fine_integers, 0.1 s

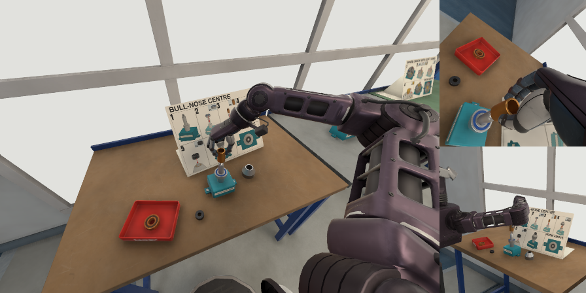R 439 -155 199, 0 0 -100, 34 94 0, 20, tips 13 22 105, 20 54 105, 5 55 105, -8 35 47, -18 35 43. Base. Camera 129 -33 526, 69 -26 -67, -36 -93 0
43891,-15493,19896,5422,30939,46,2011,1269,2199,10460,2015,5435,10518,484,5505,10547,-810,3547,4705,-1835,3525,4304,0,0,0

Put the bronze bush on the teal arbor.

43893,-15468,19207,5423,30934,45,514,1374,3677,10063,1919,4818,10334,466,4736,10255,-814,3556,4680,-1811,3532,4314,2,7,-1
